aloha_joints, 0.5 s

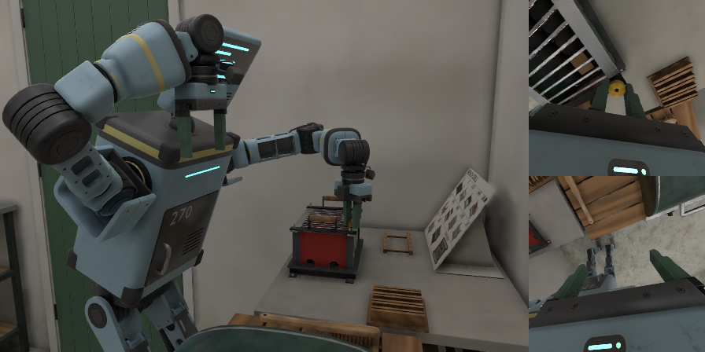R joints 158 54 -88 110 -47 115 -113, 325 -267 442, 0 0 -100, 0 -100 0, 110. L joints 125 44 -101 99 100 -87 107, 505 228 173, -1 0 -100, 80 -60 -1, 27. Torso joints 451. Base. Camera 772 -968 532, -41 90 -18, 91 41 -2
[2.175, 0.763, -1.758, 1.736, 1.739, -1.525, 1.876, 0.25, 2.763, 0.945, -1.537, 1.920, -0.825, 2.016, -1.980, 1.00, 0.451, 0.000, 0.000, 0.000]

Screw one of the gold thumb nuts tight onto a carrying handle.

[2.135, 0.766, -1.740, 1.741, 1.707, -1.521, 1.576, 0.01, 2.760, 0.945, -1.538, 1.921, -0.827, 2.014, -1.980, 1.00, 0.451, 0.000, 0.000, 0.000]
